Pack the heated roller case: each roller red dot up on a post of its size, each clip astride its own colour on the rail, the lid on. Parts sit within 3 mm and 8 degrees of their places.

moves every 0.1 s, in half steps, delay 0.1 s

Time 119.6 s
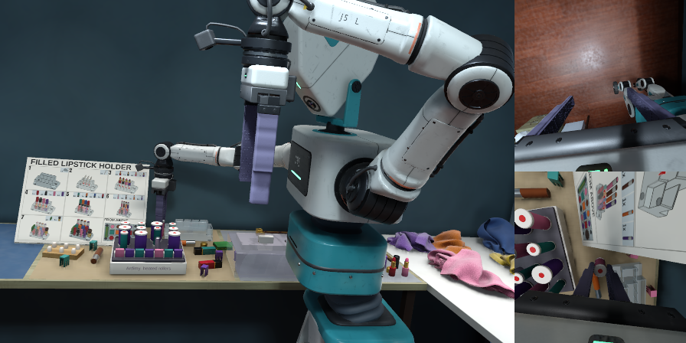C511 R425636677500600500506500600028e497567655 L502542428500600500486500599128e574494423

R510404438500490500500
R512412418498488500500
R515430406498486498500
R515448396498484498500
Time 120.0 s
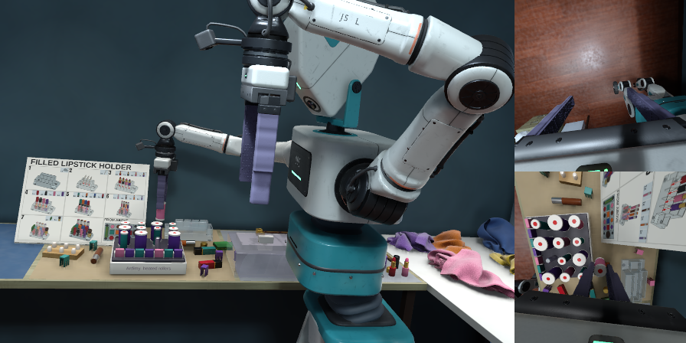C511 R428616662499600500498500600028e502561660 L502542428500600500486500599128e574494424

R515472386498482498500
R517494382498480498500
R515514392498482498500
R513524410498486500500
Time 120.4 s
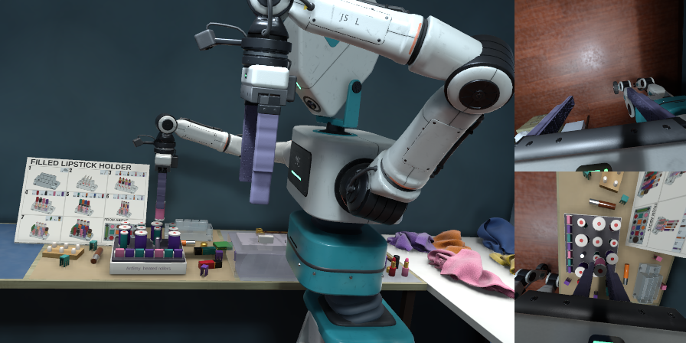C511 R431611638499600501484499599028e502561660 L502542428500600500486500599128e574494424

R508524438498492500500e492506494
R503518466498494500500
R500510484
hold
